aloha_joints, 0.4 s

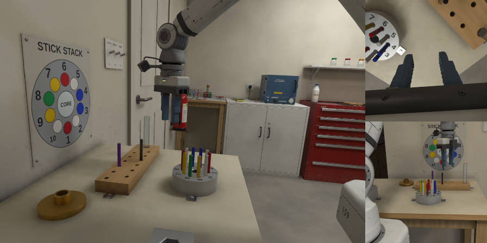R joints 18 31 92 0 57 -73, 600 -176 162, -1 0 -100, 82 -57 -1, 38. Torso joints 502. Camera 398 442 283, 25 -95 -20, -96 -26 5
[0.315, 0.540, 1.608, -0.001, 0.999, -1.276, 0.34, 0.502]

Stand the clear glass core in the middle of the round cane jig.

[0.359, 0.760, 1.180, -0.003, 1.202, -1.319, 0.34, 0.502]
